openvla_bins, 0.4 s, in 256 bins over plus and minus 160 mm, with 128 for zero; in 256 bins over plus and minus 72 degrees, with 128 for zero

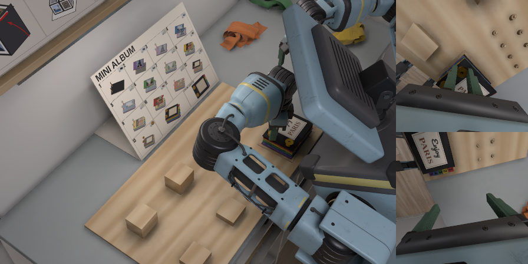R 309 -192 1565, 1 64 77, -82 -43 37, 110. L 222 2 1519, -2 65 76, 2 -76 65, 23. Base. Camera 1224, 0 -65 -76

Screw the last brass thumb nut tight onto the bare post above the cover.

128 128 128 128 128 128 255 129 128 128 126 187 196 34 128 128 128
